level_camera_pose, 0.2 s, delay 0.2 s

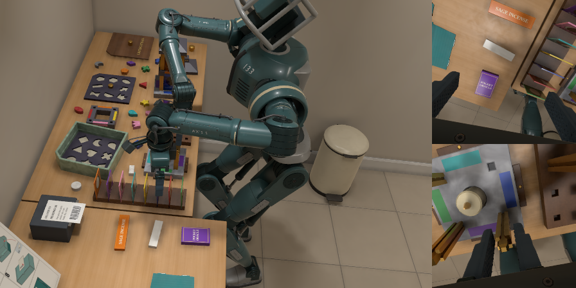R -1 1130 1252, 0 100 0, 3 0 100, 26. L -51 966 908, 0 100 0, -15 0 99, 110. Base. Camera 1223, 8 67 74, 99 -12 0
R500783563500600500503500600026 L487741477500600500485500599110 B500500500

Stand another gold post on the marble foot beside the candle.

R500780563500600500503500600026
